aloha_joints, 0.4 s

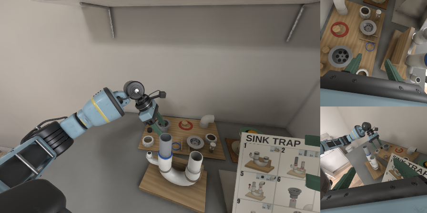R joints 71 48 -19 125 -78 69 -12, 442 -138 341, 23 89 -40, 96 -27 -4, 110. L joints 83 44 -45 89 -95 84 -37, 586 238 145, 17 -49 -86, -94 -34 1, 66. Torso joints 420. Base. Camera 186 40 548, 75 38 -55, 45 -89 0
[1.450, 0.774, -0.791, 1.545, -1.653, 1.471, -0.643, 0.60, 1.248, 0.842, -0.329, 2.185, -1.359, 1.207, -0.204, 1.00, 0.420, 0.000, 0.000, 0.000]

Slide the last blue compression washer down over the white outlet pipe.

[1.498, 0.588, -0.912, 1.342, -1.791, 1.448, -0.699, 0.60, 1.247, 0.842, -0.328, 2.186, -1.359, 1.207, -0.204, 1.00, 0.420, 0.000, 0.000, 0.000]
